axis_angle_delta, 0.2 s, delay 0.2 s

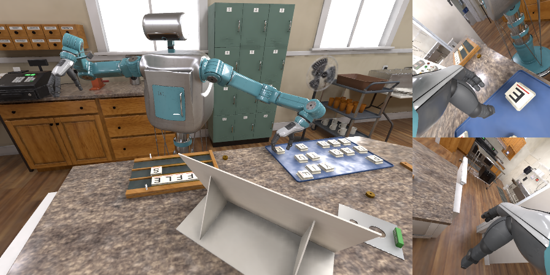R 421 -342 314, 0 0 -100, 100 0 0, 96, tips 15 -12 123, 21 106 124, 4 106 125. L 165 621 64, 0 0 -100, -49 87 0, 51, tips 15 -14 125, 21 -80 126, 4 -80 126. Base. Camera 1011 560 542, -82 -31 -48, -35 94 -1

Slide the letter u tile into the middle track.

right position: 0.0 0.0 0.0
left position: 0.0 0.0 0.0; gripper: 5.1; thumb: 0.0 0.0 0.0; index: 0.0 0.0 0.0; middle: 0.0 0.1 0.0
base: -1.8 8.5 0.3
